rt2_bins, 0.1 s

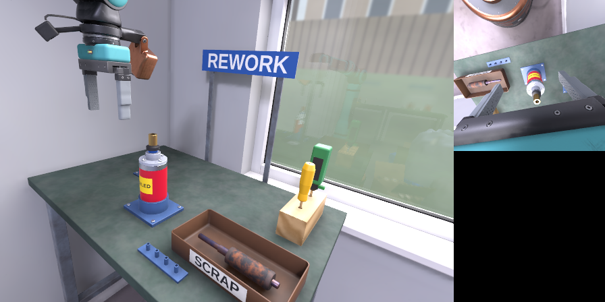R 442 359 1077, 0 0 -100, -42 91 0, 110. Camera 415 -178 1168, 49 81 -32, 87 -49 9

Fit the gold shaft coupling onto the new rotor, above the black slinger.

1 128 128 128 128 128 128 0
